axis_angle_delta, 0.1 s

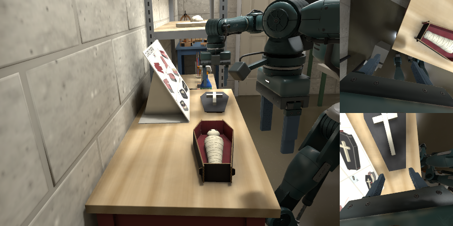R 271 -396 917, 1 2 -100, -89 45 0, 66. L 432 150 961, 0 -1 -100, -27 -96 1, 85. Base. Camera 762 528 1192, -29 -89 -35, -94 33 -5

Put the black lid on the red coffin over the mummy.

right position: -2.5 -5.4 -0.3; rotation: -0.68 0.21 -0.71 0.7
left position: 0.0 0.0 0.0; rotation: 0.84 -0.55 0.00 0.1
base: 0.0 0.0 0.0
